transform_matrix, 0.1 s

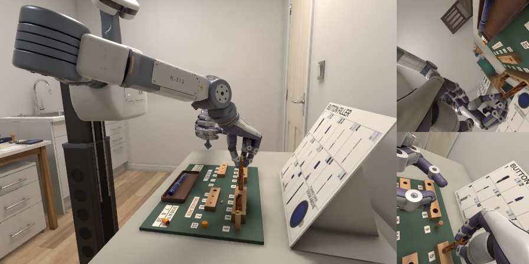R 545 -198 914, 1 1 -100, 71 70 2, 2, tips 15 36 124, 23 53 125, 6 54 125, -10 42 57, -22 41 51. L 476 -119 981, 77 -64 0, 64 77 0, 30, tips 15 -24 124, 24 -69 126, 6 -69 125, -10 -40 66, -22 -39 60. Base. Camera 570 -825 1121, -22 96 -18, 97 22 -3
right matrix: -0.703 0.711 0.014 0.545 0.711 0.703 0.009 -0.198 -0.003 0.016 -1.000 0.914; gripper: 0.002; thumb: 0.015 0.036 0.124; index: 0.023 0.053 0.125; middle: 0.006 0.054 0.125; ring: -0.010 0.042 0.057; little: -0.022 0.041 0.051
left matrix: 0.006 0.643 0.765 0.476 0.001 0.765 -0.643 -0.119 -1.000 0.004 0.004 0.981; gripper: 0.030; thumb: 0.015 -0.024 0.124; index: 0.024 -0.069 0.126; middle: 0.006 -0.069 0.125; ring: -0.010 -0.040 0.066; little: -0.022 -0.039 0.060
base: 0.000 0.000 0.000

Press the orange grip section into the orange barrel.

right matrix: -0.703 0.711 0.000 0.544 0.711 0.703 0.004 -0.201 0.002 0.003 -1.000 0.897; gripper: 0.000; thumb: 0.016 0.052 0.118; index: 0.022 0.046 0.122; middle: 0.006 0.048 0.122; ring: -0.011 0.042 0.056; little: -0.021 0.041 0.051
left matrix: 0.004 0.644 0.765 0.477 0.002 0.765 -0.644 -0.120 -1.000 0.004 0.002 0.980; index: 0.024 -0.070 0.125; ring: -0.010 -0.040 0.065; little: -0.021 -0.039 0.060
